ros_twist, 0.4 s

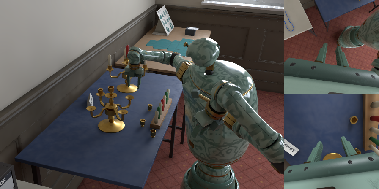R 319 -522 168, -1 -2 -100, -80 60 0, 54. L 335 351 383, 14 -41 -90, -94 -34 1, 26. Base. Camera 813 1160 985, -28 -85 -45, -96 29 3

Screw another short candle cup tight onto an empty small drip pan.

right_twist: {linear: {x: -0.180, y: 0.078, z: -0.180}, angular: {x: 0.02, y: -0.01, z: 0.25}}
right_gripper: {position: 0.054}
left_twist: {linear: {x: 0.000, y: 0.000, z: 0.000}, angular: {x: 0.00, y: 0.00, z: 0.00}}
left_gripper: {position: 0.026}
cmd_vel: {linear: {x: 0.000, y: 0.000}, angular: {z: 0.000}}
